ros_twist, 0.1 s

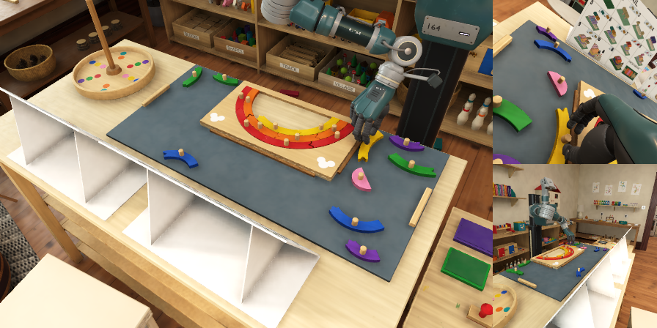R 397 -53 51, 0 1 -100, 96 -26 0, 22, tips 15 28 125, 24 65 125, 6 65 125, -9 40 66, -21 39 59. Base. Camera 1189 149 780, -54 -42 -73, -56 83 -6

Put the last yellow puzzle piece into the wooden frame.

twist: {linear: {x: -0.001, y: 0.001, z: -0.048}, angular: {x: 0.00, y: 0.00, z: 0.00}}
gripper: {position: 0.016}
thumb: {thumb_x: -0.001, thumb_y: 0.052, thumb_z: -0.010}
index: {index_x: 0.000, index_y: -0.030, index_z: 0.000}
middle: {middle_x: 0.000, middle_y: -0.039, middle_z: -0.001}
ring: {ring_x: 0.000, ring_y: 0.000, ring_z: 0.000}
little: {little_x: 0.000, little_y: 0.000, little_z: 0.000}
cmd_vel: {linear: {x: 0.000, y: 0.000}, angular: {z: 0.00}}
